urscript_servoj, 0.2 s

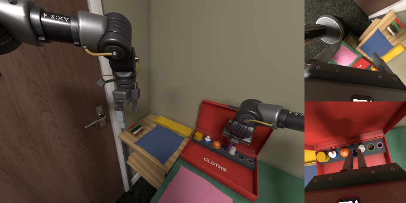R joints 104 29 -113 88 -71 -22 -7, 688 -307 142, 51 -25 -82, -43 -90 0, 14. L joints 144 20 -123 102 -69 47 75, 484 192 363, 0 0 -100, 100 0 0, 110. Torso joints 686. Base. Camera 140 22 612, 87 20 -45, 22 -98 0
servoj([1.8121, 0.5058, -1.9676, 1.5291, -1.2346, -0.3804, -0.1167]) # right
rq_move(223) # right
servoj([2.5213, 0.3501, -2.1521, 1.7772, -1.2106, 0.8210, 1.3143]) # left
rq_move(0) # left
set_torso([0.686])
set_base([0.000, 0.000, 0.0000])

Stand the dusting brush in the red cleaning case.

servoj([1.7635, 0.4706, -1.9735, 1.4864, -1.2005, -0.4069, -0.1207]) # right
rq_move(230) # right
set_base([0.000, 0.000, -0.0001])
